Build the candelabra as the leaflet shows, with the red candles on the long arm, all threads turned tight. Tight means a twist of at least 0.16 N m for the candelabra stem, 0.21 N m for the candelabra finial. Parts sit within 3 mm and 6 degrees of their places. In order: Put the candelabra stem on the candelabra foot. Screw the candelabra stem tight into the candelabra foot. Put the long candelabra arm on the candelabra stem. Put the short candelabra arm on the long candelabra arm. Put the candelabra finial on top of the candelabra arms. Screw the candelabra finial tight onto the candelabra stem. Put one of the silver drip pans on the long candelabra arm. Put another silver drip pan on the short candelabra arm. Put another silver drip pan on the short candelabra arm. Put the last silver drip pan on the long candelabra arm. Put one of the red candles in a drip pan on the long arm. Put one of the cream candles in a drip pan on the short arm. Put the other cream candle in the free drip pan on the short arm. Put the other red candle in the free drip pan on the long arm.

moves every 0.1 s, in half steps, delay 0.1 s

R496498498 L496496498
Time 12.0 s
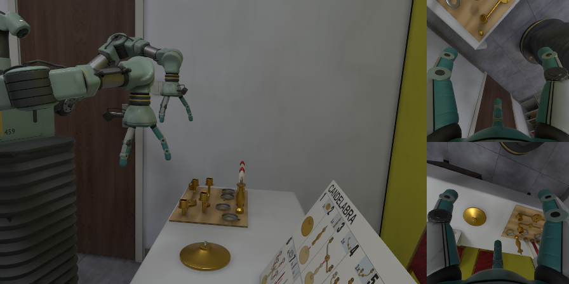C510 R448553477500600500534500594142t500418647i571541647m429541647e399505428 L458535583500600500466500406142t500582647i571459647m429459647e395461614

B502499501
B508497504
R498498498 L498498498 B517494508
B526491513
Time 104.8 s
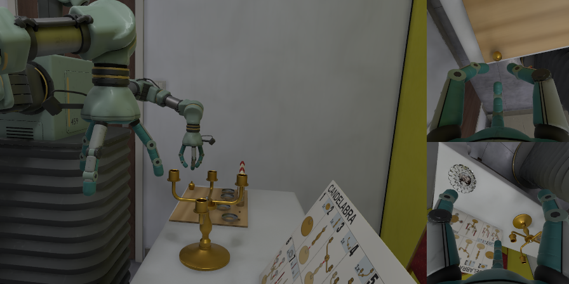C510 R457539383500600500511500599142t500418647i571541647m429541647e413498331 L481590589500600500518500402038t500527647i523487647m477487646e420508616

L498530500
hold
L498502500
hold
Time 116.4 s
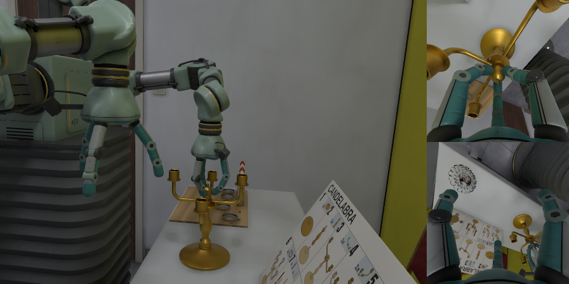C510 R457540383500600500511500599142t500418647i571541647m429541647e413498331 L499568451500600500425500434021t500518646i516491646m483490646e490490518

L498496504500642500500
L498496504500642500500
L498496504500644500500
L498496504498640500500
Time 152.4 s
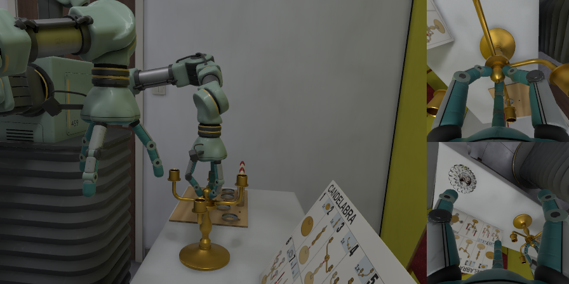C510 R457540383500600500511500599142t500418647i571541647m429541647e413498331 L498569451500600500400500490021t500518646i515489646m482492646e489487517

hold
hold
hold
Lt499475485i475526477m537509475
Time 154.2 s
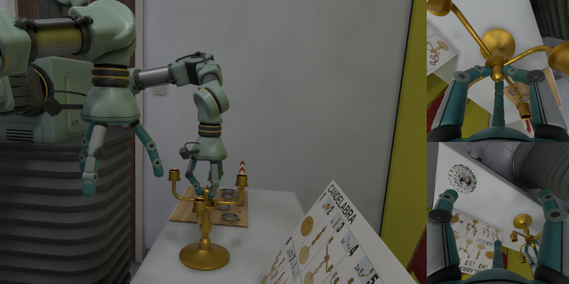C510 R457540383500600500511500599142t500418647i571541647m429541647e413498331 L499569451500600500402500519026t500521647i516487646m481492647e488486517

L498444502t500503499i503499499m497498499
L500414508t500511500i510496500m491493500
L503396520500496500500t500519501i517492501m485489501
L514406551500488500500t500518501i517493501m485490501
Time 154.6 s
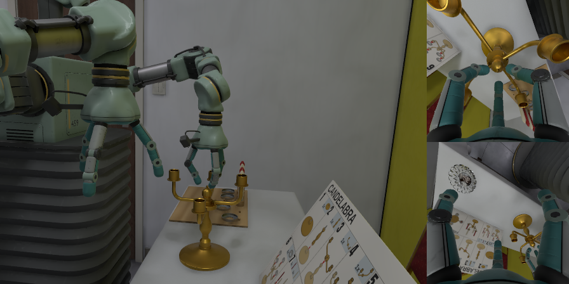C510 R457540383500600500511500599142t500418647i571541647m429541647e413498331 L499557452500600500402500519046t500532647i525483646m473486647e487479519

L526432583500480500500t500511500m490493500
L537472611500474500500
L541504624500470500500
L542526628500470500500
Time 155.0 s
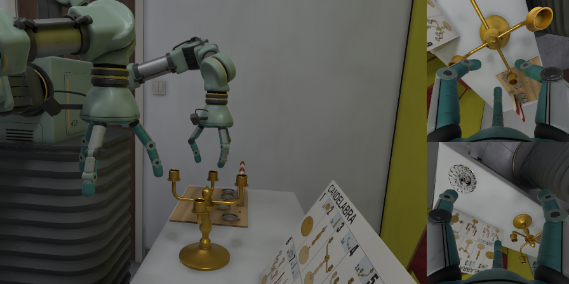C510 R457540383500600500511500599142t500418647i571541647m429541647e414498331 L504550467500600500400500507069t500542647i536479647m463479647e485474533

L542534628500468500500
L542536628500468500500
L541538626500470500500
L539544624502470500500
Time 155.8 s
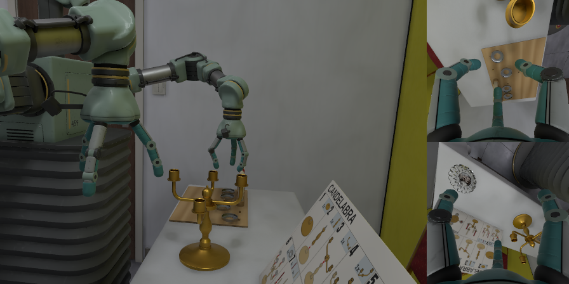C510 R457540383500600500511500599142t500418647i571541647m429541647e413499331 L517564504500600500403500476069t500543647i537479647m463479647e481483560

L514598547500490498500
L507602528
L503602514
L498598506500498500500
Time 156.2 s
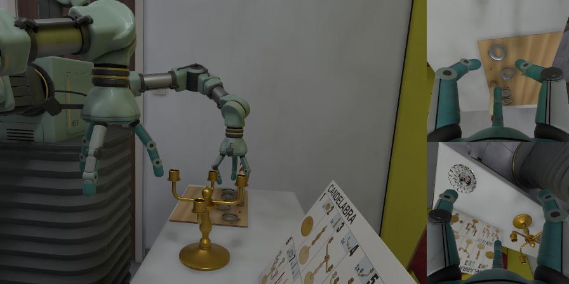C510 R457540383500600500511500599142t500418647i571541647m429541647e413499331 L519583511500600500405500470069t500543647i537479647m463479647e482495565

L498590504
L496572502
L498552502
L496528500
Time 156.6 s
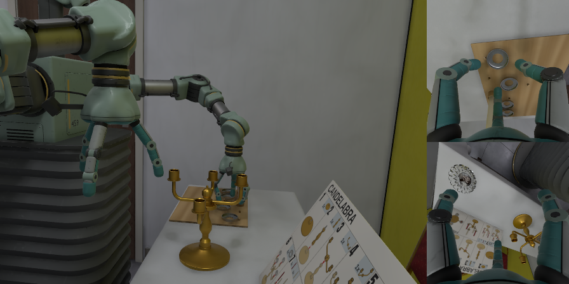C510 R457540383500600500511500599142t500418647i571541647m429541647e413499331 L519596512499600500405500469069t500543647i537479647m463479647e484504563

hold
hold
L498498502
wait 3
L498520502
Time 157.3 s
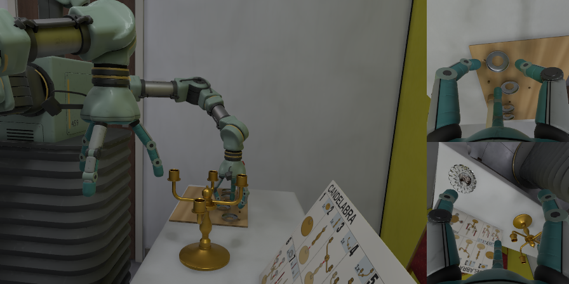C510 R457540383500600500511500599142t500418647i571541647m429541647e413499331 L519598512500600500405500469069t500543647i537479647m463479647e484505563

L498540504
L498556504
L500556502
L498546502
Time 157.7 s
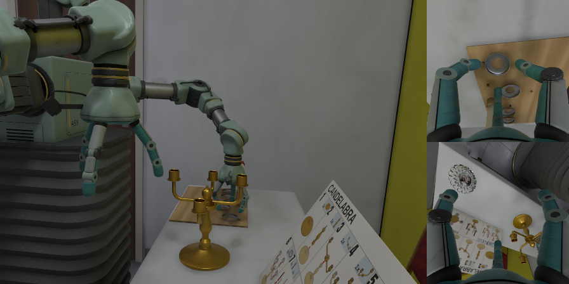C510 R457540383500600500511500599142t500418647i571541647m429541647e413499331 L519604512500600500405500469069t500543647i537479647m463479647e484510561

L498534500
L498518500
L498508500
hold
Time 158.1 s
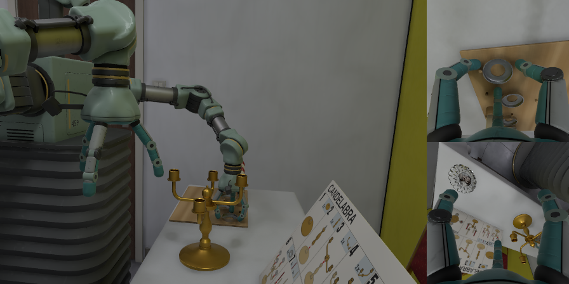C510 R457540383500600500511500599142t500418647i571541647m429541647e413499331 L519610512500600500405500469069t500543647i537479647m463479647e485513561

hold
L498498502
hold
Lt500495500i496503500m504503500
hold
Lt500495500i496502500m504502500
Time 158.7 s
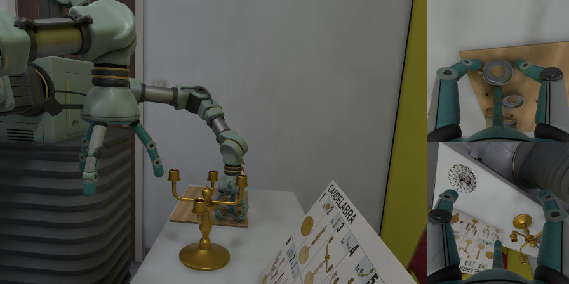C510 R457540383500600500511500599142t500418647i571541647m429541647e413499331 L519611512500600500405500469065t500540647i535480647m465480647e485514560

Lt500495500i495502500m505502500
Lt500495500i495502500m505502500
Lt500495500i496503500m504503500
Lt500499500i500501500m504503500
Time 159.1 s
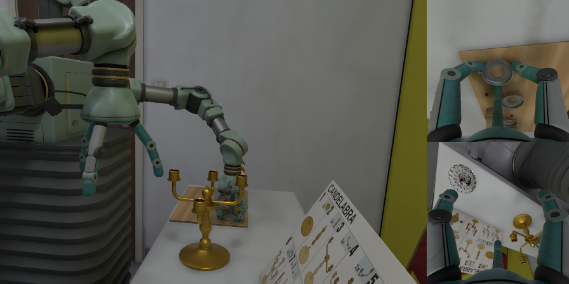C510 R457540383500600500511500599142t500418647i571541647m429541647e413499331 L519611512500600500405500469054t500535647i531482647m470483647e484514561

Lt500497499i496503499m503502499
Lt500494498i492505497m508504497
Lt500490497i487507496m511506496
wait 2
L498474502
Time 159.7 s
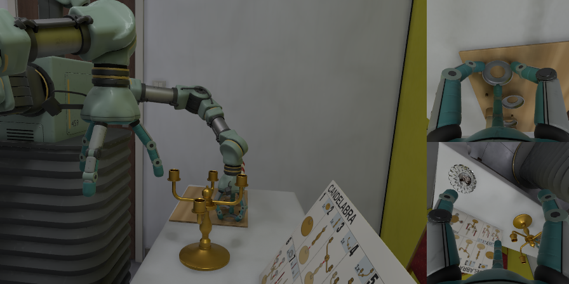C510 R457540383500600500511500599142t500418647i571541647m429541647e413499331 L520611512500600500405500469051t500534646i529483646m471483646e484514561

L498446500
L498410500
L498388500
L498370502
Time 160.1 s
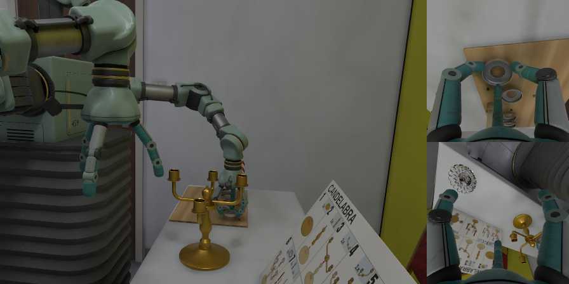C510 R457540383500600500511500599142t500418647i571541647m429541647e413499331 L520604512500600500405500469051t500534646i529483646m471483646e484509562

L498364502
L496360500
L494362494
L491364478498500500500
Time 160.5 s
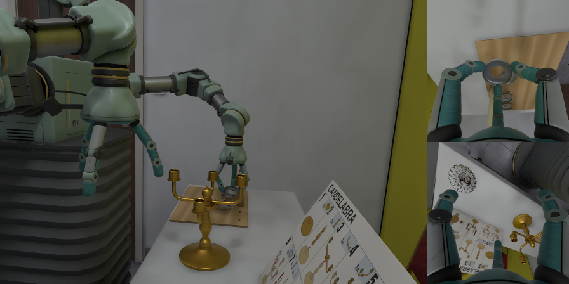C510 R457540383500600500511500599142t500418647i571541647m429541647e413498331 L520583512500600500405500469051t500534646i529483646m471483646e482496565

L484372457496500502500
L477392429494500502500
L470414407492500502500
L465442387490500502500
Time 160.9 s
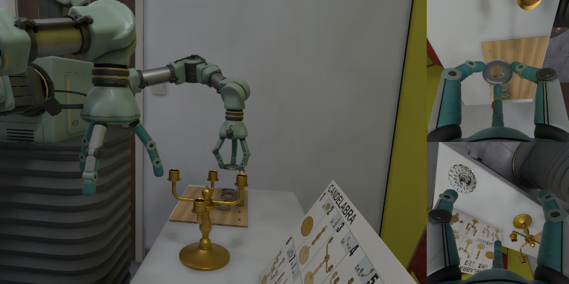C510 R457539383500600500511500599142t500418647i571541647m429541647e413499331 L518562506500600498405499469051t500534646i529483646m471483646e480484564

L461460378488500503500
L459474374488500505500
L458478372486500505500
L458480372486500503500
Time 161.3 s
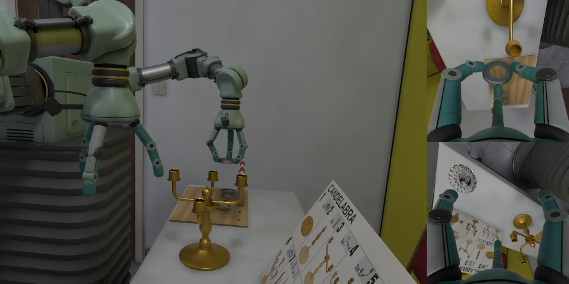C510 R457540383500600500511500599142t500418647i571541647m429541647e413499331 L512554486498600492405496469051t500534646i529483646m471483646e483480553

L458480372486500503500
L460480372486500503500
L461480374488500503500
L459480374488500503500
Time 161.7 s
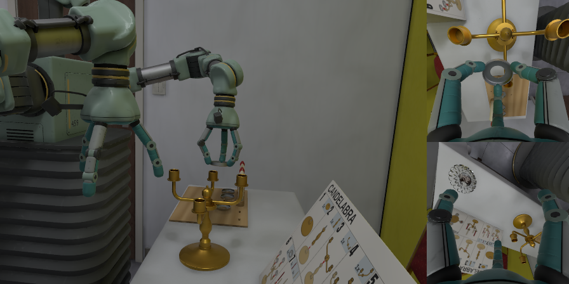C510 R457540383500600500511500599142t500418647i571541647m429541647e413498331 L505551462496599484405492470051t500534646i529483646m471483646e487481536

L458480372486500503500
L459480374486500503500
L461482376486500503500
L463486387488500501500
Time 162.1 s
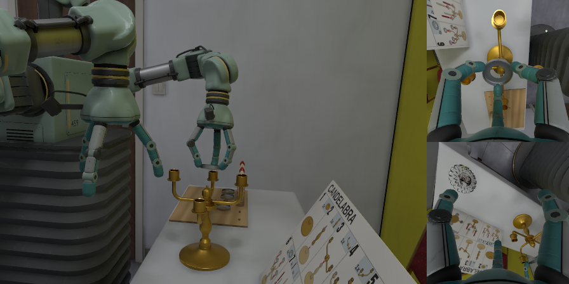C510 R457540383500600500511500599142t500418647i571541647m429541647e413498331 L499548440495597478405488471051t500534646i529483646m471483646e488482520

L468496403490500500500
L475520427492500500500
L482542453494500500500
L489554474
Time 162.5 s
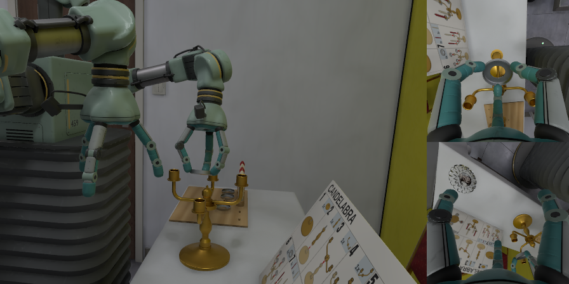C510 R457540383500600500511500599142t500418647i571541647m429541647e414498331 L494549424494596473405486471051t500534646i529483646m471483646e487486509

L494550490i490507497
L498532500
L498518502
hold
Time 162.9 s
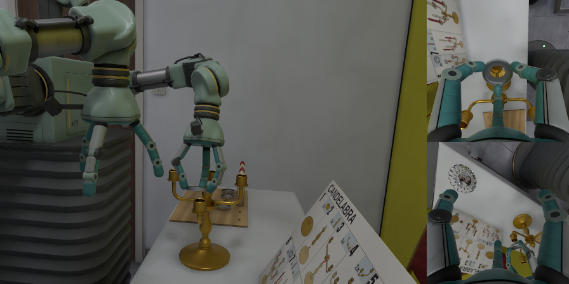C510 R457540383500600500511500599142t500418647i571541647m429541647e414498331 L494557422494596472405486471051t500534646i529483646m471483646e488490508

hold
L498500502
L498500504
hold
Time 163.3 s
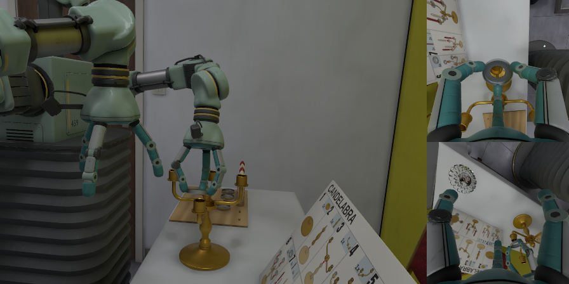C510 R457540383500600500511500599142t500418647i571541647m429541647e413498331 L494557422494596472405486471051t500534646i529483646m471483646e488491508

hold
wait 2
L500498502498500500500
L504500500
L504502500
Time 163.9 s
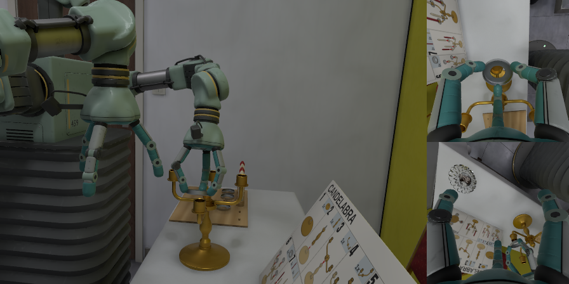C510 R457540383500600500511500599142t500418647i571541647m429541647e413498331 L494558422494596472405486472051t500534646i529483646m471483646e488491508

L502502502
L498504502
L496504502
L496506502
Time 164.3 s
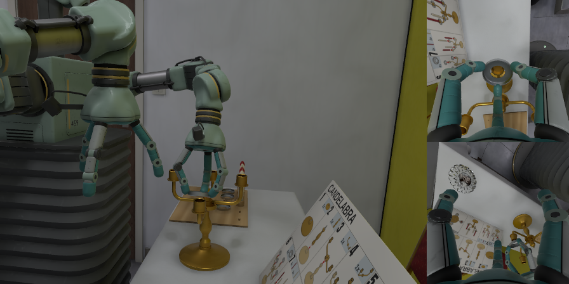C510 R457540383500600500511500599142t500418647i571541647m429541647e413498331 L495559422494596471405485472051t500534646i529483646m471483646e488492508

L496504500
L498504498502500500500
L498504496506500498500
L496504494514500495500
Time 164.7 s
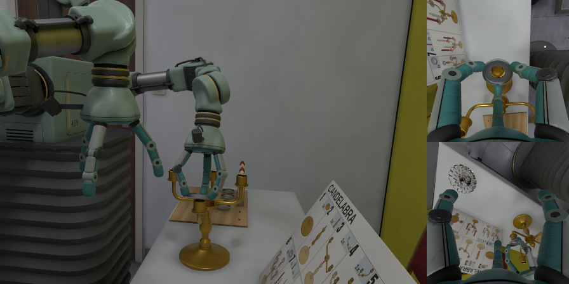C510 R457540383500600500511500599142t500418647i571541647m429541647e413498331 L495560421494596472405485471051t500534646i529483646m471483646e488492507

L496504494520500495500
L496504494528500493500
L496508496532500493500
L496512496530500493500
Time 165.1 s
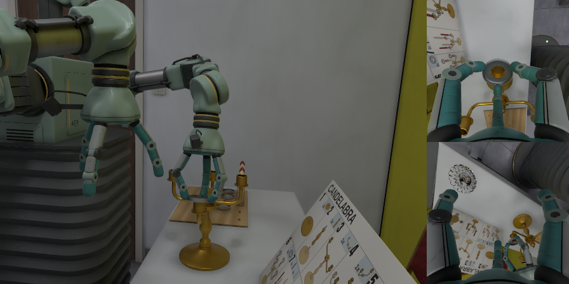C510 R457540383500600500511500599142t500418647i571541647m429541647e413498331 L494561420496599483405491470051t500534646i530483646m471483646e485489497

L496514498526500493500
L496516500520500495500
L498514502514500495500
L498512502
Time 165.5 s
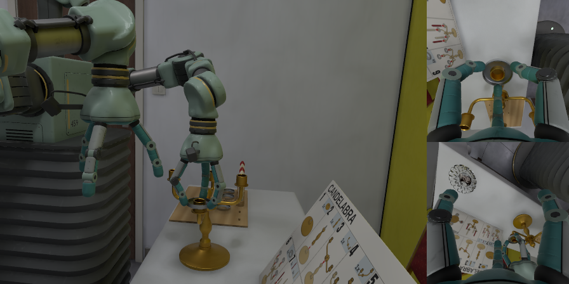C510 R457540383500600500511500599142t500418647i571541647m429541647e414498331 L494564420499600496405498470051t500534646i530483646m471483646e482488490

L498508502
hold
L498502502500500500500
hold
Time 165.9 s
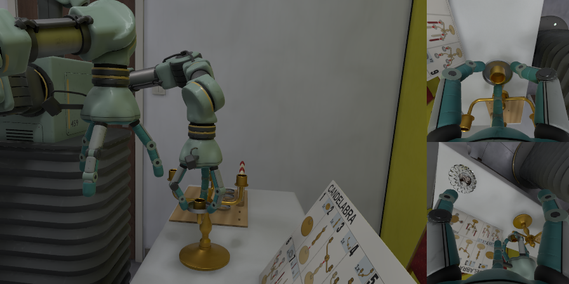C510 R457540383500600500511500599142t500418647i571541647m429541647e414498331 L494566420501600500405500469051t500534646i530483646m471483646e481489488

hold
hold
L496496502t500493498i492505498m508505498
L496494502t500498499i497502499m503502499
Lt500501500i501500500m499500500
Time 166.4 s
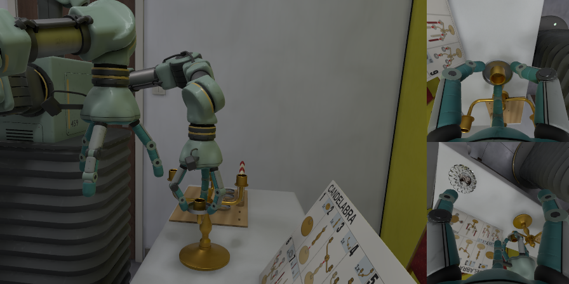C510 R457540383500600500511500599142t500418647i571541647m429541647e414498331 L494566420500600500405500469052t500534646i530483647m471483646e481489487

L498488504t500502500i502499500m498499500
L498470504t500503500i503498500m497498500
L498444506t500504500i503498500m496498500
L501414516500498500500t500507500i505497500m494496500
